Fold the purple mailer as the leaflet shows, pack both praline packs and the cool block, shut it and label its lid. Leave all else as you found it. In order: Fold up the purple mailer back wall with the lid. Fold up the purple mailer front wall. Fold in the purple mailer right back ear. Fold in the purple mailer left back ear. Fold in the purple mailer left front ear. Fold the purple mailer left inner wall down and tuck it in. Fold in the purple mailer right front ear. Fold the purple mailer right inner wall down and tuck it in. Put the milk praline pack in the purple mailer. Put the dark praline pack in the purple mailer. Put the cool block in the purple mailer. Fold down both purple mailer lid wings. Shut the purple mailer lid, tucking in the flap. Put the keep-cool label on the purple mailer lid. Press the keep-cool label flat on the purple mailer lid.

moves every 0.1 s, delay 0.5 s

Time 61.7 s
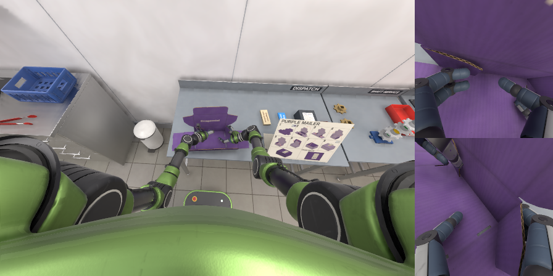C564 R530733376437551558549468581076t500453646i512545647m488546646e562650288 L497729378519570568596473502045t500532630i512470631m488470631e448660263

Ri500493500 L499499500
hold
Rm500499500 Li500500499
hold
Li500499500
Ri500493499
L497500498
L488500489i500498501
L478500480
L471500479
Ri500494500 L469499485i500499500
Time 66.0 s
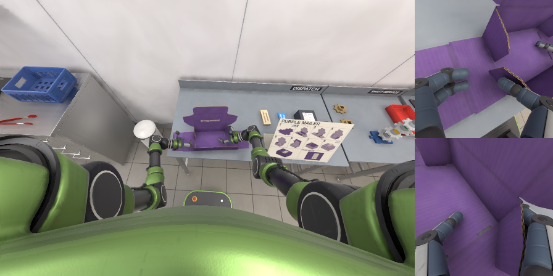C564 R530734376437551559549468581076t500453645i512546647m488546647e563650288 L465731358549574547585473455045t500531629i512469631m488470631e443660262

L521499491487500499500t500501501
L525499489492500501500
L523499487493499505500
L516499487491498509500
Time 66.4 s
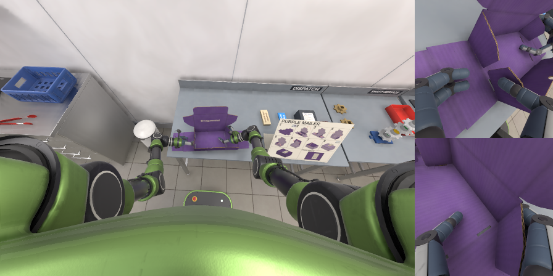C564 R530734376437551558549468581076t500453645i512546647m488546646e563650288 L471731360563568538576458451044t500531629i512469631m488470631e440658274

L510499488489497512500
L507499489488496514500
Rm500499501 L507499489488496514500
L507500488488496514500
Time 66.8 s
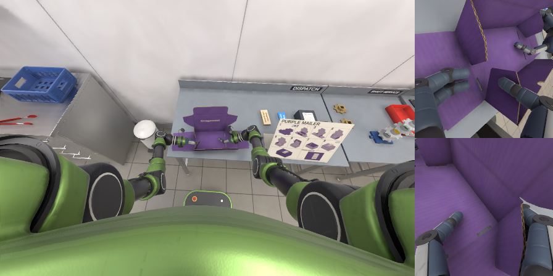C564 R530734376437551558549468581076t500453646i512546646m488546646e563650288 L478731357563572528576451457045t500532630i512469631m488470631e442658275

Ri500494501 L509502485491497510500t500500499
Rt500499500 L510505482496499505500
L505504490502500497500
L498501502508502491500
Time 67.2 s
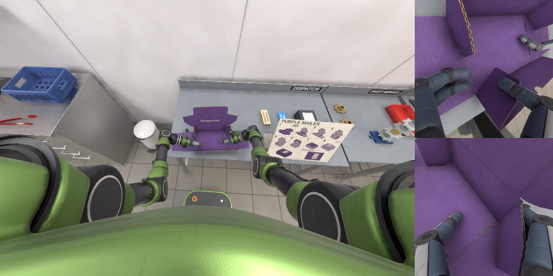C564 R530734376437551558549468581076t500453646i512546646m488546646e563649288 L481731353552583521583457465045t500532630i512469631m488470631e444659269

Rt500499500 L492498513511503487500
Ri500494500 L490498517513504486500
L489498519513504486500
Rm500498500 L488498518513504487500t500500501
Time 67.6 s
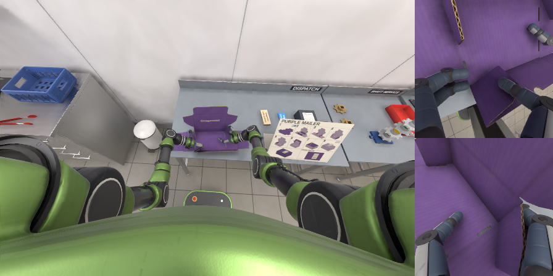C564 R530734376437551558549468581076t500453646i512546647m488546647e563650288 L483732348542590514588463471045t500531629i512470631m488470631e445660264

Rm500498499 L482498517515503491500
Ri500494499 L476499514517501495500
L471500512518500499500
Rm500499500 L470500510517499501500
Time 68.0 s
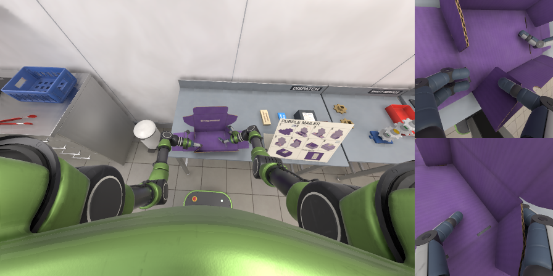C564 R530734376437551558549468581076t500453645i512546647m488546647e563650288 L482732352554581523582455464045t500532629i512469631m488470631e444659266

Ri500495500 L472500505512497507500
L476500499506493513500
L479499493502490518500
L481498490500489518500
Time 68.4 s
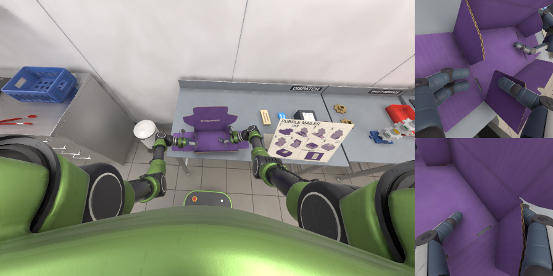C564 R530734376437551558549468581076t500453645i512546647m488546646e563650288 L476731357563570534576454454045t500532630i512469631m488470631e442658272

L487498492500491514500
L493498496
L497499499
hold
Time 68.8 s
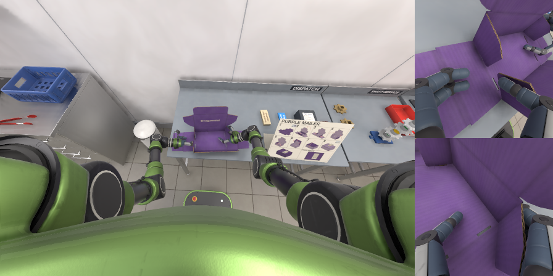C564 R530734376437551558549468581076t500453645i512546646m488546646e563650288 L467731359556570545581466452045t500532630i512469631m488470631e441659270

hold
hold
L503488481500505503500
L507478463499509506500
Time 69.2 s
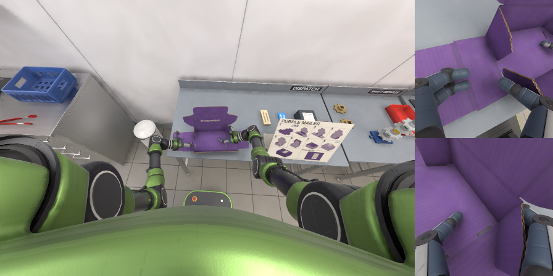C564 R530734376437551558549468581076t500453645i512546646m488546646e563650289 L462731358541577550589479459045t500532630i512469631m488470631e444660260

L514474449495512507500
Rm500499501 L522480446490510507500
L528494452485506506500
L532509461483501506500
L533526478483494508500
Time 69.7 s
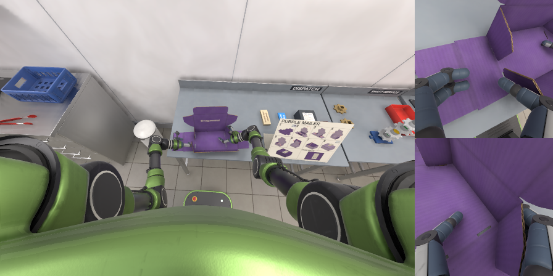C564 R530734376437551558549468581076t500453645i512546646m488546646e563650288 L462730356540577549589480459045t500532630i512469631m488470631e444660258

Ri500494501 L532534494486489510500
L523521511491489508500
L512501524496493505500
Rm500499499 L503488529
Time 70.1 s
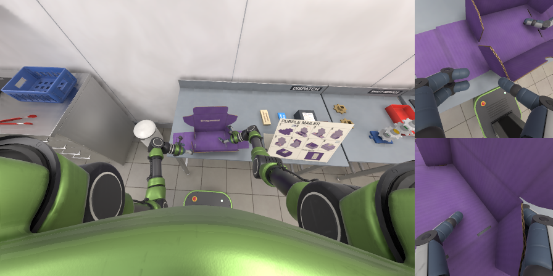C564 R530734376437551558549468581076t500453645i512546646m488546647e563649289 L468724340539584538585483451045t500532630i512470631m488470631e447660245

Rt500498501 L500488524
Ri500494500 L500495509
Rm500499500 L497502493498499500500t500500499
L481508482489491501500
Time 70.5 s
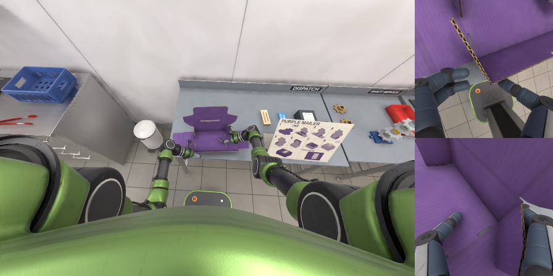C564 R530734376437551558549468581076t500453645i512546647m488546647e563649289 L478733335527593526591484461045t500532630i512470631m488470631e445660245

L462511480478483503500
Ri500495499 L448509489473477503500
L443506500474477503500
L445501517482481502500
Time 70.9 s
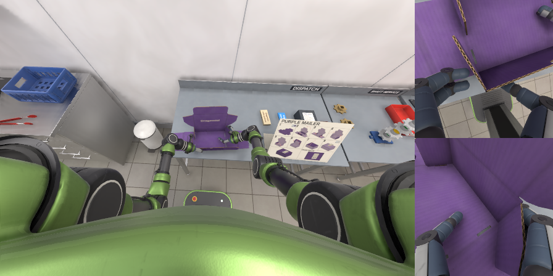C564 R530734376437551558549468581076t500453646i512546647m488546646e563650288 L479730343525593526592485464045t500532630i512470631m488470631e445660251

Rt500498500 L449496532491486502500
L453492543499492502500
L457491548504495502500
Ri500495500 L461496548507498502500
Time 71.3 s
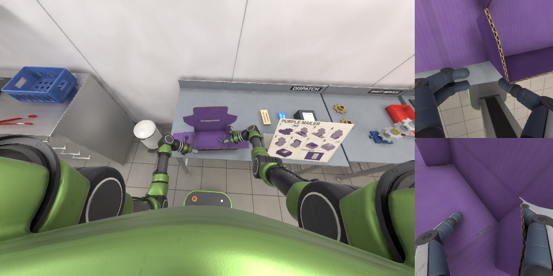C564 R530733376437551558549468581076t500453646i512546647m488546646e563649289 L469732338520597512596482480045t500532629i512470631m488470631e445660251

L465501543507498502500
Rt500499500 L476503530506499502500
L487502516
hold
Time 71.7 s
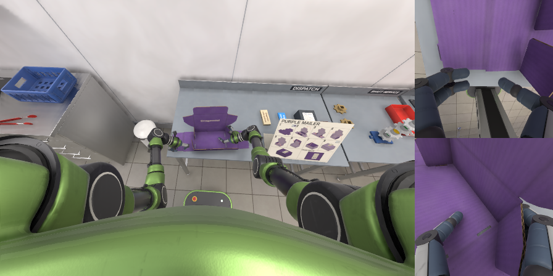C564 R530734376437551558549468581076t500453646i512546646m488546646e563649288 L452732345518598501598482501045t500532629i512470631m488470631e443660263

L499500501
hold
hold
L500504500
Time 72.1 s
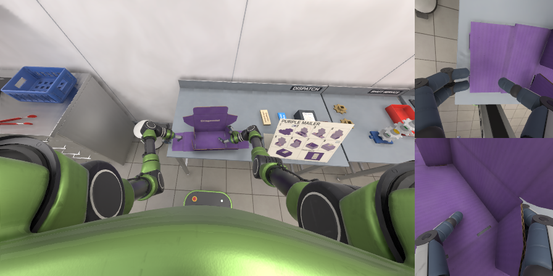C564 R530734376437551558549468581076t500453646i512546646m488546646e563649288 L441732360516598508599484502045t500532629i512470631m488470631e439657275

L500510500499500500500
L502516500496500500500
L503520500493500499500
L504519500492500499500
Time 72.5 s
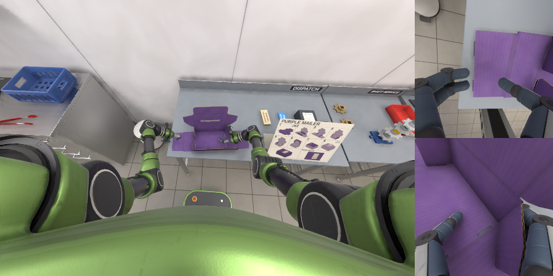C564 R530734376437551558549468581076t500453645i512546646m488546646e563650288 L440732361515598509599485502045t500532629i512470631m488470631e438657276

L503517500
L503511500497500500500
Ri500495501 L503506499
L509502499
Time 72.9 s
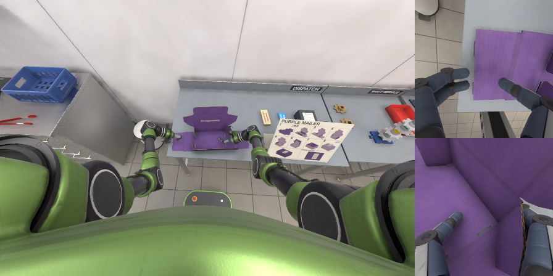C564 R530734376437551558549468581076t500453645i512546646m488546646e563650288 L440735362515599507599485502045t500532629i512470631m488470631e438657278

L515502500
Rt500498500 L514502500
hold
Ri500494500
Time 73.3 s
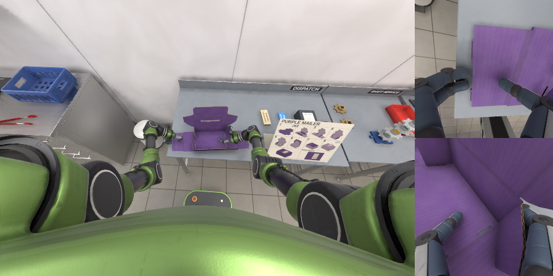C564 R530734376437551558549468581076t500453645i512546646m488546646e563650288 L441740362516599501599484503045t500532629i512470630m488470630e437655284

Rm500498501 L505502499
Rt500498501 L505501499i500505500m500505500
R500506498501500498500 L505499499m500506500
Rt500498501m500498500 L505498499500501498500i500506500m500507500
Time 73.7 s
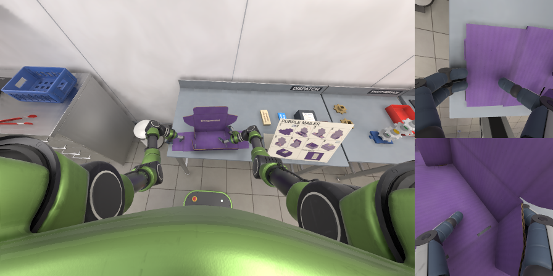C564 R530734376437551559549468581076t500453645i512547647m488546647e563650288 L444740362515599501599485503048t500532629i512467630m488466630e438655284

L504497499500501496500i500507500m500508500
Ri500494499 L504496499500500495500i500508499
L504495499500500494500i500510499m500510499
L504493499500500493500i500510498m500511498
L504490499500500492500i500511497
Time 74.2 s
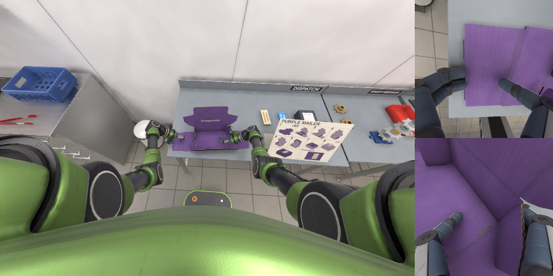C564 R530734376437551558549468581076t500453646i512546647m488546647e563650288 L444740362515599501599485503049t500532629i512465631m488465631e438655283

Rm500499499 L504489499500500492500m500511497
Rt500497500i500494500 L505488499501501492500i500511496m500511496
L506488499501501494500m500511496
Rm500498500 L507488499502501495500m500511497
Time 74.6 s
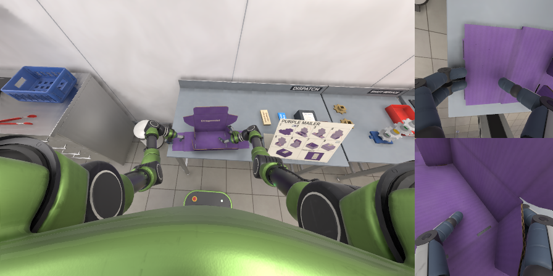C564 R531734376437551558549468581076t500453646i512546646m488546647e563649288 L444739362519598501598480503049t500532629i512466632m488466632e438655283

L509488499504500497500i500510497m500511497
Rt500496500 L510487499505500498500
L512487499506500498500
Ri500493501 L514487499506500499500
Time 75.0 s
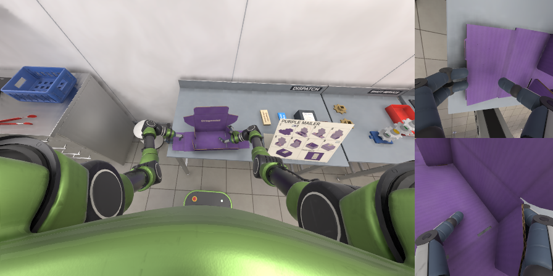C564 R531734376437552558549468581075t500454646i512546646m488547646e563649289 L444735362527596501596473503047t500532629i512468631m488468631e436655284

Rt500495501m500497500 L516487499506500499500
L517488499i500507499m500507500
L518490500504501499500i500505500m500506502
L516493500m500504503
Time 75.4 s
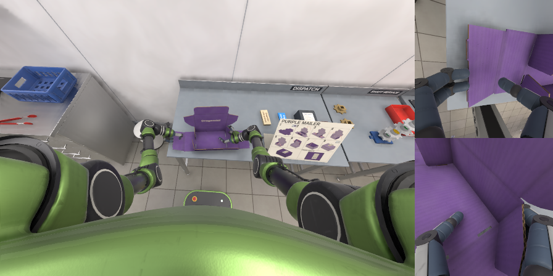C564 R531734376437552558549468581076t500454645i512546646m488547646e563649289 L445731362529595505595470502044t500532629i512470630m488470629e437656281

L507499499502500500500i500501501m500502504
Rt500495500 L495505499500500501500i500499502m500499505
Rt500494500m500497501 L485509499498499503500i500497501m500497505
L481510499497499503500i500495501m500496505
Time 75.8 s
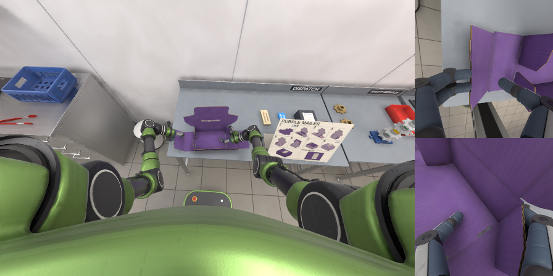C564 R531734376437551558549468581076t500454646i512547647m488546646e563649289 L448726362529595510596470500040t500532629i512474629m488474627e439657277

Ri500493500 L482511499497499504500i500495500m500497503
L484511499497500504500i500496501m500497501
Rm500498500 L487512499497500504500m500498499
L489513499497500504500m500498498
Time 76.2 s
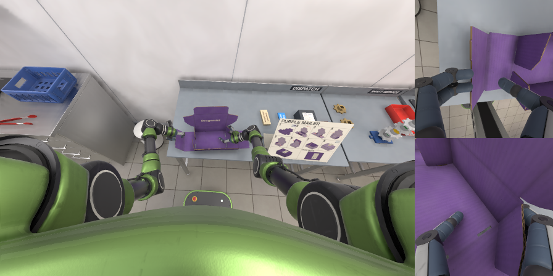C564 R531734376437551558549468581076t500454646i512546647m488546646e563649289 L449725362528595511596472499039t500532629i512476630m488475629e439658275

L492509500i500499500
L495505500499500502500
Rm500499499
Ri500495499
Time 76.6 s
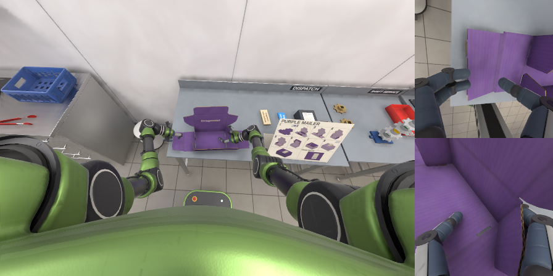C564 R531733376437551558549468581075t500453646i512545647m488545647e563649288 L443728361524597508597476501044t500532629i512471630m488471632e438657277

Rt500496500 L500500499
Ri500496500
hold
hold
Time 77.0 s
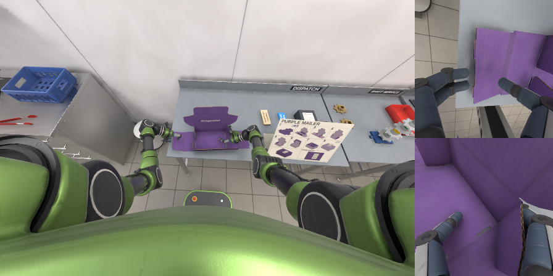C564 R531733376437551558549468581075t500452646i512545647m488545647e563649288 L441731362521598506598479502045t500532629i512470631m488469631e437656279

Ri500497500m500500501
L501500499
Rt500497500
hold
Ri500497500 L500500500
Rm500500499
Ri500498500
L500504500
Rt500497501 L501510500499500500500
L501517500
